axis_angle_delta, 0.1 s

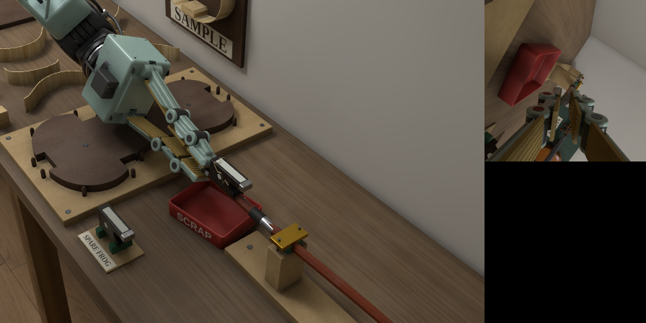R 955 -169 77, 0 -99 -17, 43 -15 89, 14. Camera 548 -731 657, 50 58 -64, 78 -62 5

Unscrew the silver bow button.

position: 0.0 0.0 -0.1; rotation: 0.03 -0.98 -0.22 9.1; gripper: 2.4
